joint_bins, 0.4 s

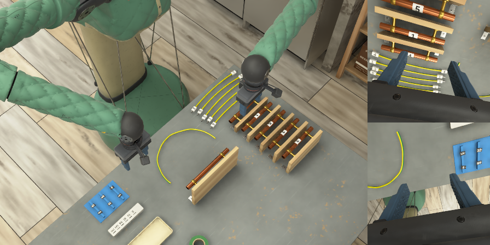R joints -25 122 10 123 107 -61 38, 601 -461 972, -1 0 -100, -1 -100 0, 68. L joints 86 25 -84 103 -93 95 -100, 728 -46 969, 0 1 -100, 4 -100 -1, 68. Torso joints 627. Base. Camera 1267 -847 2433, -38 35 -86, 71 71 -3

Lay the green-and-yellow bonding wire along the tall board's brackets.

81 149 149 116 121 155 145 102 119 106 121 130 118 121 159 102 128 128 128 128
